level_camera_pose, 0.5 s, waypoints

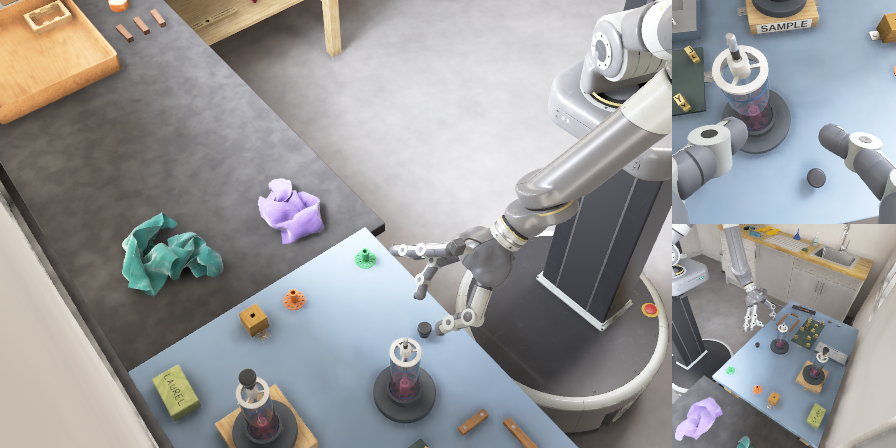R 104 1161 715, -65 70 -29, -40 1 92, 55, tips 0 -41 176, 30 122 159, 0 38 178, -30 124 157. Base. Camera 2192, -5 79 62, 100 6 0
R526790429435570471460501592055t500500500i500500500m500500500r500500500 B500500500

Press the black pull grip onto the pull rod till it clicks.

R530817445442576471451497587055t500499500i500504496
